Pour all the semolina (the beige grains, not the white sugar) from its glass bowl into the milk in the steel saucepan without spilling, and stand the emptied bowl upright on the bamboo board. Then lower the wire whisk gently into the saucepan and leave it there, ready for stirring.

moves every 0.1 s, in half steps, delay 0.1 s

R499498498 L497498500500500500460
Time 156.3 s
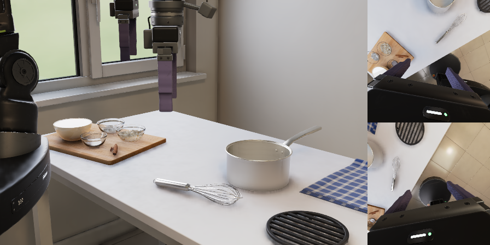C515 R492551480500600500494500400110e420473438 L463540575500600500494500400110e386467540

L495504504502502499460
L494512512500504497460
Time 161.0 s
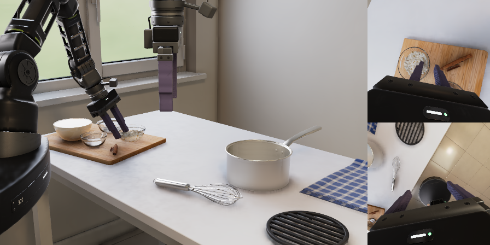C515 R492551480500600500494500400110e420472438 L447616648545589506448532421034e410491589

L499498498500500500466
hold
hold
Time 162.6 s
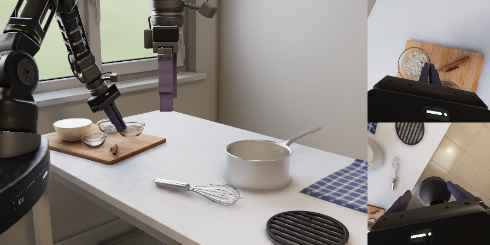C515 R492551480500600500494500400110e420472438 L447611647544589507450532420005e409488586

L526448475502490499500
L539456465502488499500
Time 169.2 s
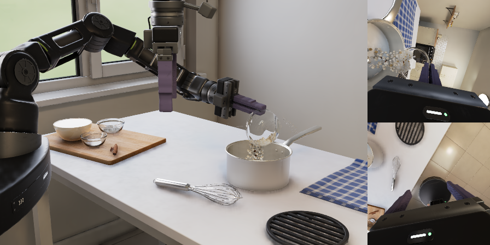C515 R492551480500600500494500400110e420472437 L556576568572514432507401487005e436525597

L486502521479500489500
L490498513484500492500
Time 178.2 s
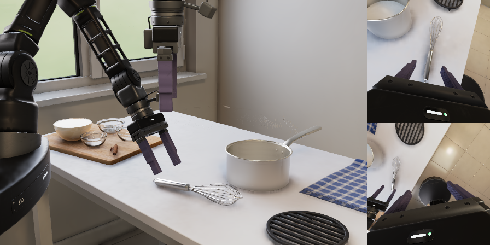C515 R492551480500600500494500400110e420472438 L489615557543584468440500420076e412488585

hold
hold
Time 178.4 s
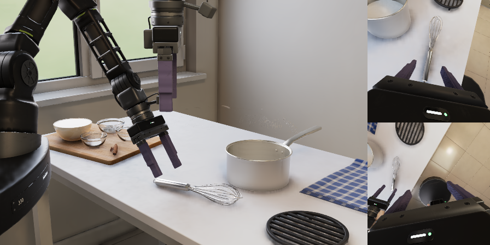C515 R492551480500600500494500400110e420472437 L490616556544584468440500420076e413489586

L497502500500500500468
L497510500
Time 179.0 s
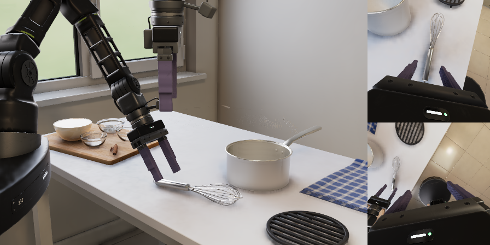C515 R492551480500600500494500400110e420473438 L489619556544584468441500419069e413493590

L497520500500498500500
L497512500
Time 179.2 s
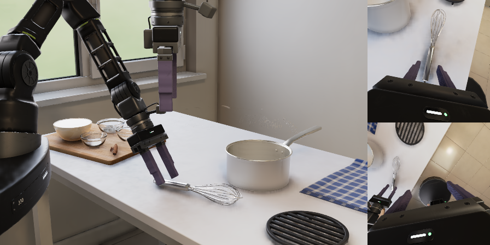C515 R492551480500600500494500400110e420473438 L489624557544584468441500419047e414496592

hold
L499500498
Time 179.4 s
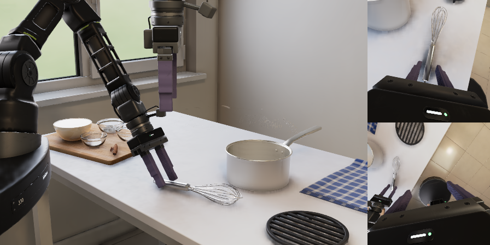C515 R492551480500600500494500400110e420473438 L489625557544584468442500419044e414498593

L499500498502500499460
L499498498502500499460
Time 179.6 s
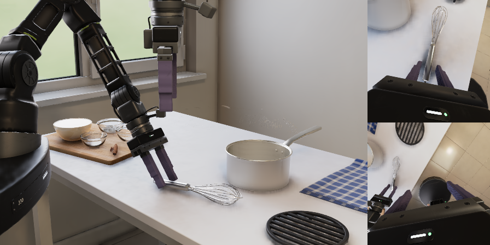C515 R492551480500600500494500400110e420473438 L489626557544584468442500419044e415498593

L499498498500500500460
L499498498500500500461
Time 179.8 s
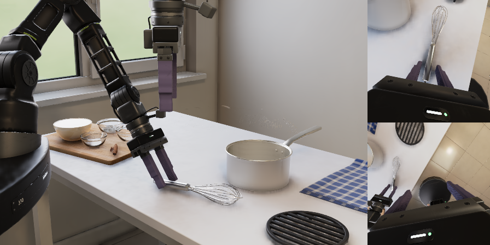C515 R492551480500600500494500400110e420473438 L489626557545584469442500419039e414499594

hold
hold
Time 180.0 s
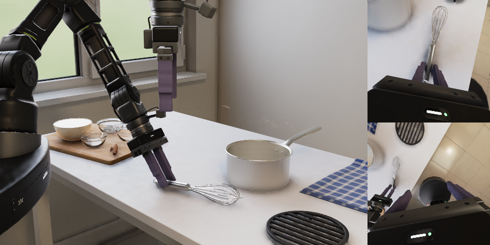C515 R492551480500600500494500400110e420473438 L489626557544584468442500419021e414498594

hold
hold
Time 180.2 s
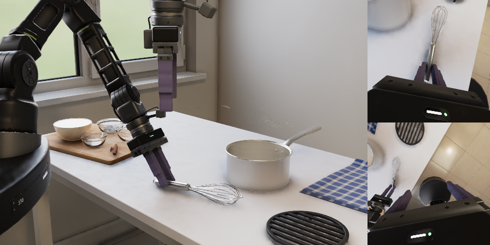C515 R492551480500600500494500400110e420473438 L489626557544584468442500419020e414498594

hold
hold
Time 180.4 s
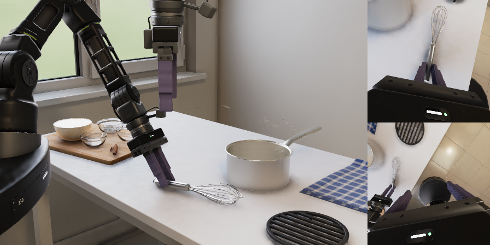C515 R492551480500600500494500400110e420473438 L489626557544584469442500419020e414498594

L497490500
L497480500
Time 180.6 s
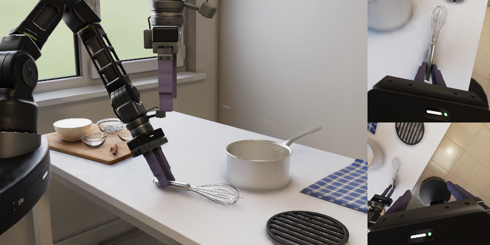C515 R492551480500600500494500400110e420473438 L489626557544584469442500419020e414498594

L502464503500498500500
L509448508501496502500
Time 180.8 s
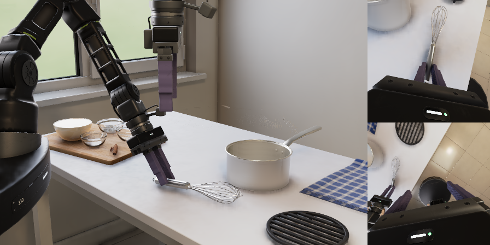C515 R492551480500600500494500400110e420473438 L489625557544584469442500419020e414497592

L514432517502496503500
L518420524501494504500
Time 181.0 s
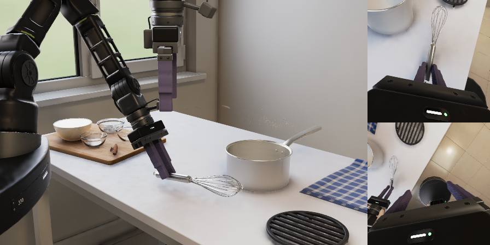C515 R492551480500600500494500400110e420473438 L490619558544584470443500418020e413491588

L523414530502492506500
L529414533502492506500
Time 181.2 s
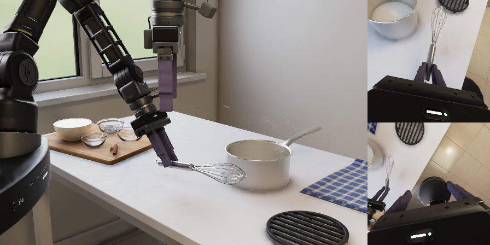C515 R492551480500600500494500400110e420473438 L492610561544585471445500416020e412484580

L534422540505490506500
L537436547505488506500
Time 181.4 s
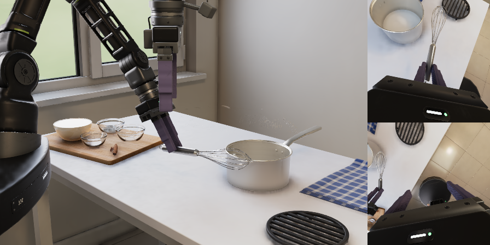C515 R492551480500600500494500400110e420473438 L495601564542587473448499415020e411479573

L543452555505486509500
L548466561505484509500
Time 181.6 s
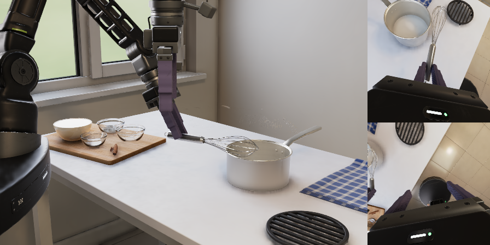C515 R492551480500600500494500400110e420473438 L500593570541588477452500412020e410477570

L548480559505484509500
L543488552506484508500
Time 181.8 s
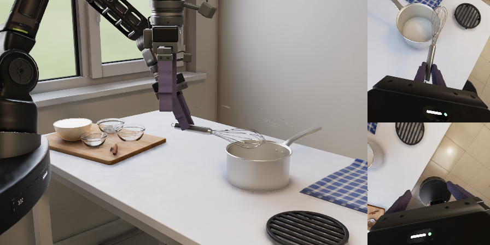C515 R492551480500600500494500400110e420473438 L505590577538590481457499410020e413478572

L530492538505488506500
L517494522504494502500
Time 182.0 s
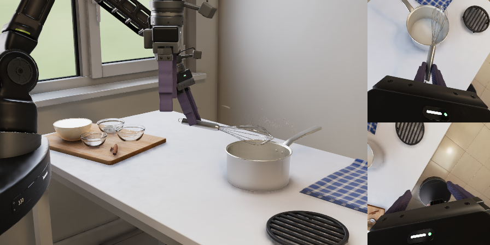C515 R492551480500600500494500400110e420472438 L510589583536592485462499407020e417481573

L506496511
L501496502
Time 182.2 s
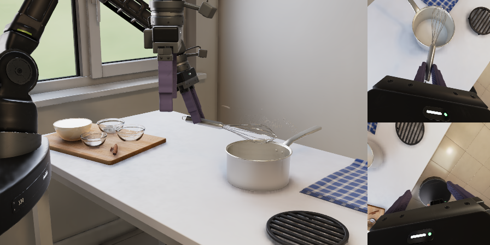C515 R492551480500600500494500400110e420472437 L512588586535593487465500406020e419482574

hold
hold
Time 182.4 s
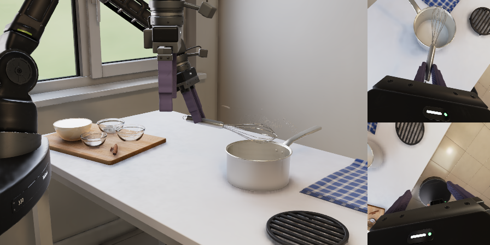C515 R492551480500600500494500400110e420472437 L513588586535593487465500406020e419482574

L502500499500498503500
L505504496502498506500
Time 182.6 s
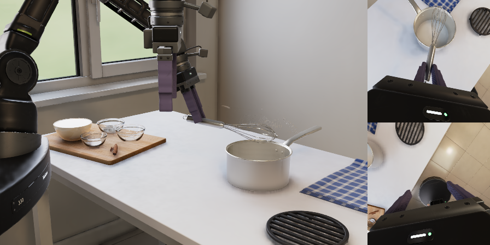C515 R492551480500600500494500400110e420472437 L513588586535593487465500406020e419482574

L509512493506500511500
L515516491507500515500
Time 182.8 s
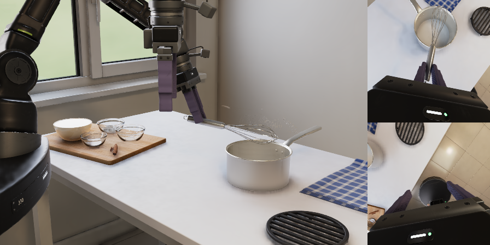C515 R492551480500600500494500400110e420472438 L513589586533594488466500406020e420483574

L521520491508500519500
L523520490508500519500
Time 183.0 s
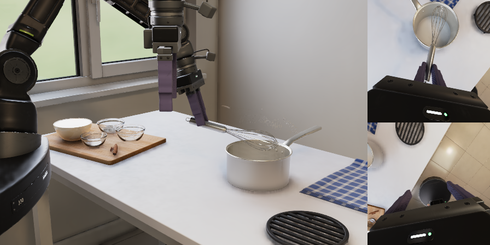C515 R492551480500600500494500400110e420472438 L515591585527596490466500406020e425485574

L524518489506500518500
L523514487508500517500
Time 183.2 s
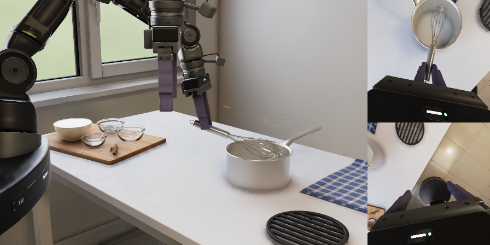C515 R492551480500600500494500400110e420472437 L517593585521597492465500406020e431488574

L518512491507500512500
L515510491505500509500
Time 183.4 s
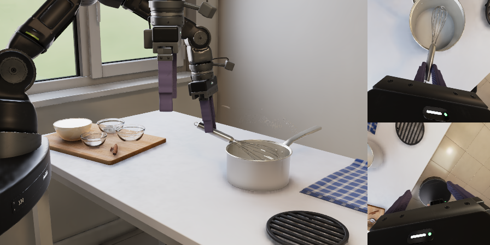C515 R492551480500600500494500400110e420472437 L521595583513599495465500406020e437492573

L509508493503500508500
L506506495
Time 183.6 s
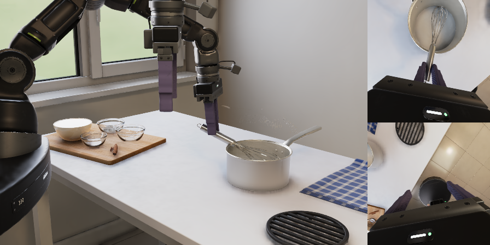C515 R492551480500600500494500400110e420472437 L522597583510599497465500406020e441494572

L505504496501500502500
L503504498
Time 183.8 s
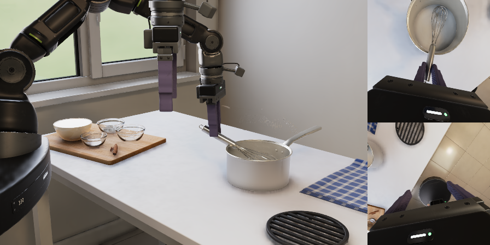C515 R492551480500600500494500400110e420472437 L524598582507600498465500406020e442496571

L503502498
hold
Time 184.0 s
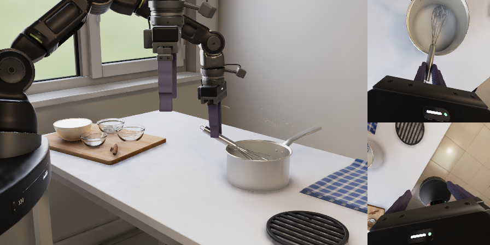C515 R492551480500600500494500400110e420472437 L524599582506600498465500406020e443497571

hold
L500500497500500500531
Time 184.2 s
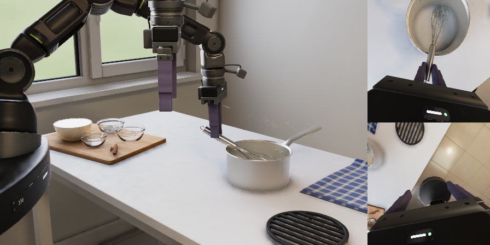C515 R492551480500600500494500400110e420472437 L524599582506600498465500406020e444497571

hold
hold
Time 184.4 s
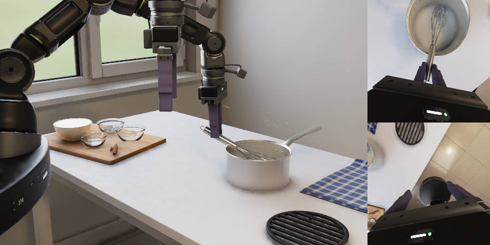C515 R492551480500600500494500400110e420472438 L524599582505600498465500406020e444497571

hold
hold
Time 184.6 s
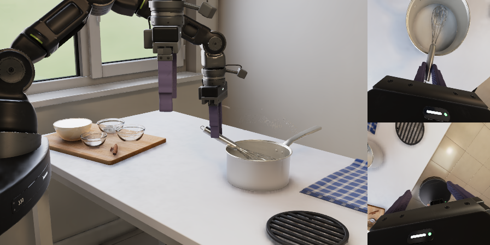C515 R492551480500600500494500400110e420472438 L524599582505600498465500406020e444497571

hold
hold
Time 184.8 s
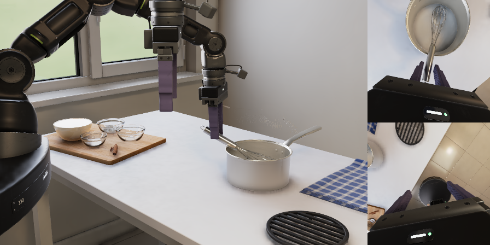C515 R492551480500600500494500400110e420473438 L525599582505600498465500406037e444497571

L499498498
L499498498
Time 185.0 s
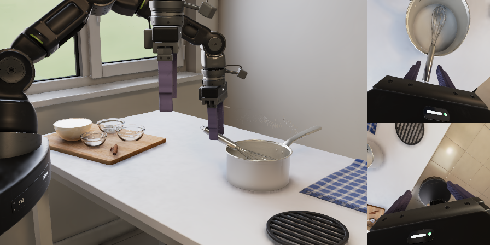C515 R492551480500600500494500400110e420472437 L525599582505600498465500406051e444497571

L498490497
L498480497
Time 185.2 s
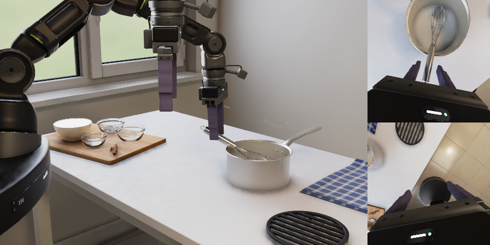C515 R492551480500600500494500400110e420472437 L525599582506600498465500406051e444497571

L496466498
L491454502
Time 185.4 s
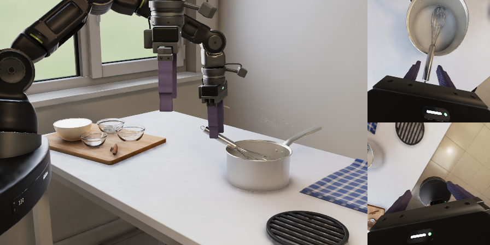C515 R492551480500600500494500400110e420472437 L525597582506600498465500406051e444496571

L479442506
L465438510
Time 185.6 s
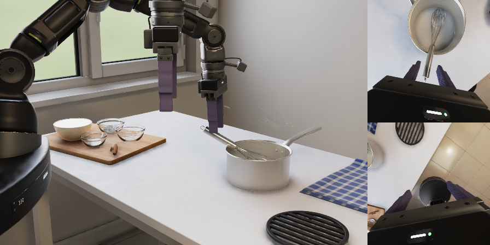C515 R492551480500600500494500400110e420472437 L524592582506600498465500406051e442494571

L450436517
L439438520
